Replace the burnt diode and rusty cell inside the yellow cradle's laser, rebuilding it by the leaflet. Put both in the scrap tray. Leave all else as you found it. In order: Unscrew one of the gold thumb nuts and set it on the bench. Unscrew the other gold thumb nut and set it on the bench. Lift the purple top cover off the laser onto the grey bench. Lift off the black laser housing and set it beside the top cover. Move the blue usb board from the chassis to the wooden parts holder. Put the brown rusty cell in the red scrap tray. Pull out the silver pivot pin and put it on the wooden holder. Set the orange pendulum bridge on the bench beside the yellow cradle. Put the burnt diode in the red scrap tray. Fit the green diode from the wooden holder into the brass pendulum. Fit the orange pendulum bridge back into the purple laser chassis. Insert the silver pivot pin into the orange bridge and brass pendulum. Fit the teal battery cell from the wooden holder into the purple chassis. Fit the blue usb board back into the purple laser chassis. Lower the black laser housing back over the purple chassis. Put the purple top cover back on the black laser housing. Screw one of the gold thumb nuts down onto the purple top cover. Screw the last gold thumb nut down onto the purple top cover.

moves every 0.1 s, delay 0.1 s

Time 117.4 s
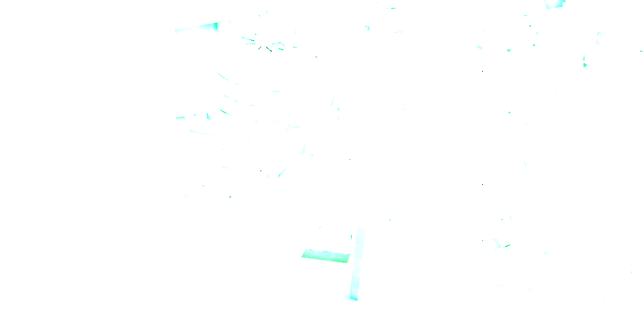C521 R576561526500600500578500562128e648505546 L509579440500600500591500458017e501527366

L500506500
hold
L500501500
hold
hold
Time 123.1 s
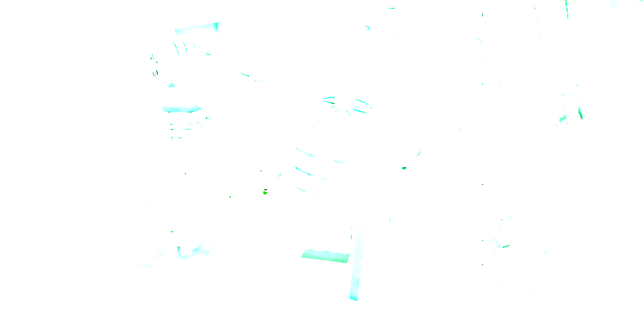C521 R576561526500600500578500562128e648505546 L478596406500600500591500458013e518536343

L500503501500500500509
hold
hold
hold
L501497500
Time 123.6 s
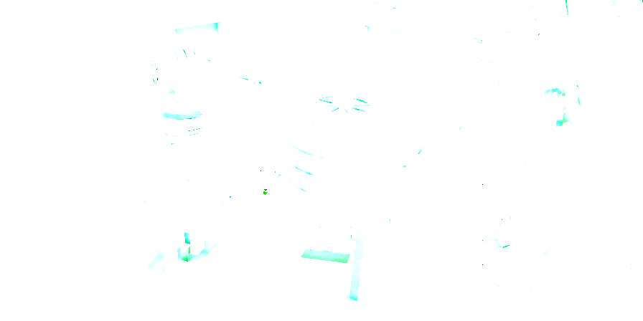C521 R576561526500600500578500562128e648505546 L478598406500600500591500458022e518536343

L500492500
L500484500
L499478502
L497477509
L494480518
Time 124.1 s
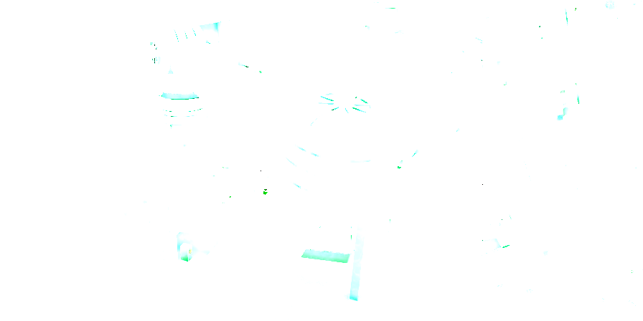C521 R576561526500600500578500562128e648505546 L478590407500600500591500458022e518536344

L490487530
L488495541
L486500547
L484502548
L486503543
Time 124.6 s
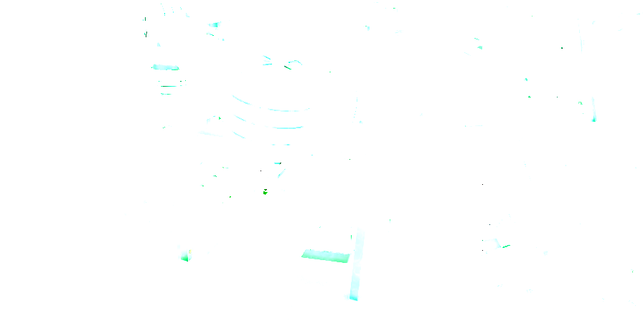C521 R576561526500600500578500562128e648505546 L472585427501600499591499458022e505530358

L489504536e487490530
L493507523
L495508513
L498509505
L500508501
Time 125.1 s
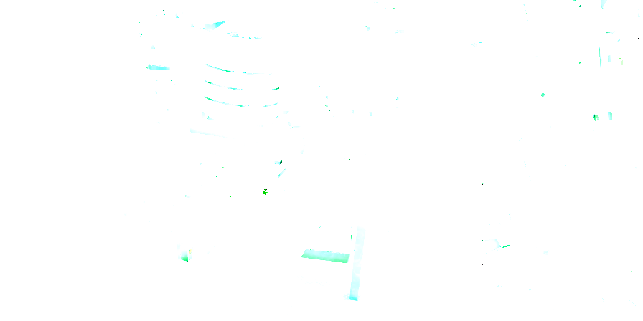C521 R576561526500600500578500563128e648505546 L467589441500600499591499458022e498526373

L500505500
L500503500
hold
hold
hold
L500502500
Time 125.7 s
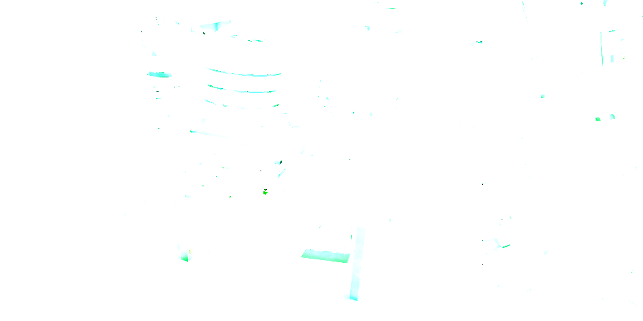C521 R576561526500600500578500562128e648505546 L467591441500600500591500458022e498527373

L500505499501500500500
L500509499
L500510499
L500508500
L499505500500500500488
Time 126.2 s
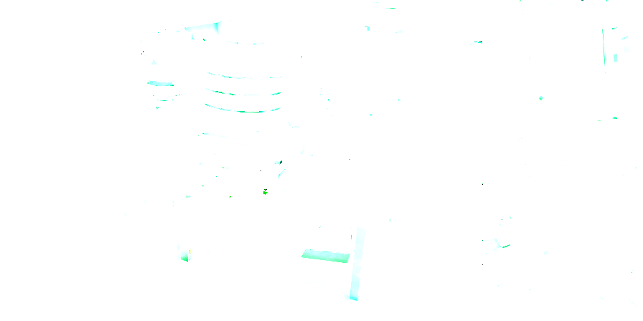C521 R576561526500600500578500562128e648505546 L467595441500600500591500458022e499528372

hold
hold
hold
L500499500
L500496500500500500497
L500491500500500500497
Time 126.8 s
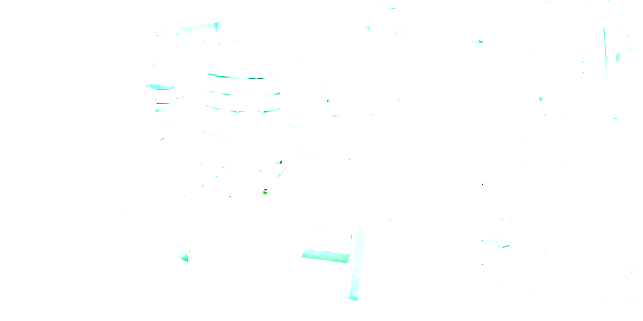C521 R576561526500600500578500562128e648505546 L467595441500600500591500458013e499528373

L501483500500500500497
L504476500500500500497
L512471500500500500506
L522469500
L533469500
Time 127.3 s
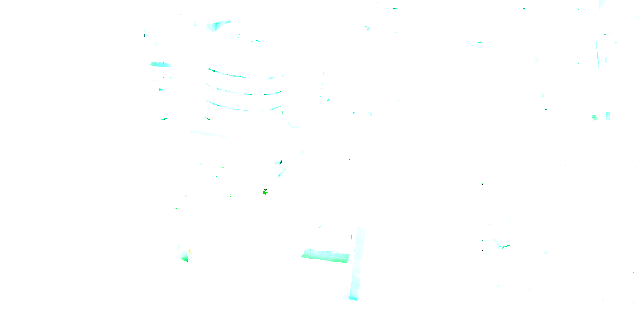C521 R576561526500600500578500562128e648505546 L470585441500600501591500458013e499526372

L541471500
L546472499
L548473499
L548475499e501490501
L544480500
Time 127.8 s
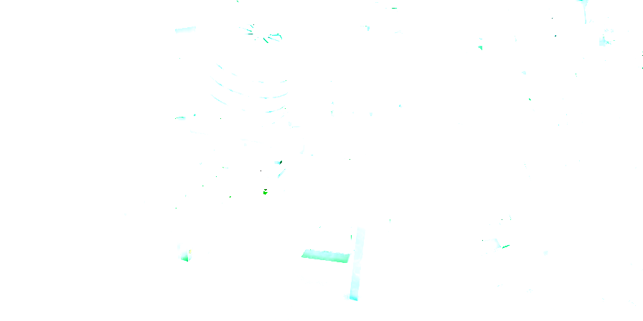C521 R576561526500600500578500562128e648505546 L492569441499600501591501458013e500524369

L535492500
L525506500
L513520500
L505530500
L501532500
